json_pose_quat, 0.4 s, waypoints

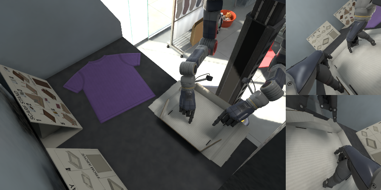R 458 46 774, 1 1 -100, 65 76 1, 69, tips 15 -12 122, 16 101 125, 6 44 75, -10 40 66, -21 39 59. L 410 207 843, 31 -10 -95, -91 27 -32, 71, tips 15 13 123, 15 -104 124, 6 -44 74, -10 -40 66, -21 -39 59. Base. Camera 970 356 1738, -34 -47 -82, -77 64 -4
{"right": {"position": [0.458, 0.046, 0.774], "rotation": [0.004, 0.344, 0.939, 0.006], "gripper": 0.069, "thumb": [0.015, -0.012, 0.122], "index": [0.016, 0.101, 0.125], "middle": [0.006, 0.044, 0.075], "ring": [-0.010, 0.040, 0.066], "little": [-0.021, 0.039, 0.059]}, "left": {"position": [0.410, 0.207, 0.843], "rotation": [0.096, -0.589, 0.791, -0.133], "gripper": 0.071, "thumb": [0.015, 0.013, 0.123], "index": [0.015, -0.104, 0.124], "middle": [0.006, -0.044, 0.074], "ring": [-0.010, -0.040, 0.066], "little": [-0.021, -0.039, 0.059]}, "base": [0.000, 0.000, 0.000]}

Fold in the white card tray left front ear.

{"right": {"position": [0.456, 0.044, 0.764], "rotation": [0.002, 0.344, 0.939, 0.002], "gripper": 0.054, "thumb": [0.016, -0.008, 0.123], "index": [0.016, 0.092, 0.127]}, "left": {"position": [0.388, 0.258, 0.842], "rotation": [0.121, -0.663, 0.727, -0.134], "index": [0.015, -0.106, 0.124], "ring": [-0.010, -0.040, 0.067], "little": [-0.021, -0.039, 0.060]}}
